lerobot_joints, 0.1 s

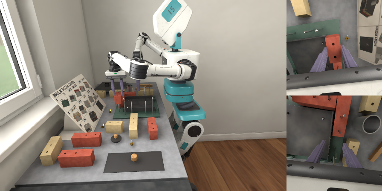R joints 128 25 -117 121 -64 67 83, 340 -81 109, 0 0 -100, -1 -100 0, 59. L joints 100 28 -88 91 99 -96 -27, 478 113 137, 0 0 -100, 100 -1 0, 44. Torso joints 355. Base. Camera 321 1106 521, -1 -93 -37, -100 3 -3
{"right_j1.pos": 127.6, "right_j2.pos": 24.6, "right_j3.pos": -116.8, "right_j4.pos": 120.7, "right_j5.pos": -63.5, "right_j6.pos": 66.9, "right_j7.pos": 83.2, "right_grip.pos": 46, "left_j1.pos": 99.9, "left_j2.pos": 28.5, "left_j3.pos": -88.0, "left_j4.pos": 91.5, "left_j5.pos": 98.8, "left_j6.pos": -96.5, "left_j7.pos": -26.7, "left_grip.pos": 34, "t1.pos": 354.9, "forward.pos": 0.0, "left.pos": 0.0, "turn_left.pos": 0.0}

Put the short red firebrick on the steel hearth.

{"right_j1.pos": 127.6, "right_j2.pos": 24.6, "right_j3.pos": -116.8, "right_j4.pos": 120.8, "right_j5.pos": -63.6, "right_j6.pos": 66.8, "right_j7.pos": 83.3, "right_grip.pos": 46, "left_j1.pos": 96.7, "left_j2.pos": 28.9, "left_j3.pos": -89.2, "left_j4.pos": 92.8, "left_j5.pos": 96.0, "left_j6.pos": -93.8, "left_j7.pos": -26.3, "left_grip.pos": 26, "t1.pos": 355.2, "forward.pos": 0.0, "left.pos": 0.0, "turn_left.pos": 0.0}
